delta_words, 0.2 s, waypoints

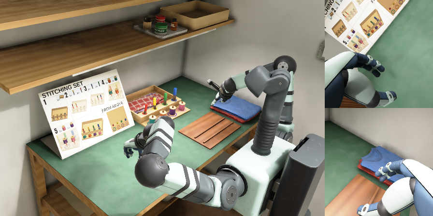R 335 824 1467, -37 88 29, 63 0 77, 60, tips 13 3 104, 20 75 105, 5 75 105, -8 34 55. L -46 846 1016, 0 100 0, 74 0 -67, 40, tips 12 -14 104, 20 -66 105, 6 -66 105, -8 -34 56. Base. Camera 976, 4 51 86, 100 -7 0

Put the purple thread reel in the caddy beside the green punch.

done
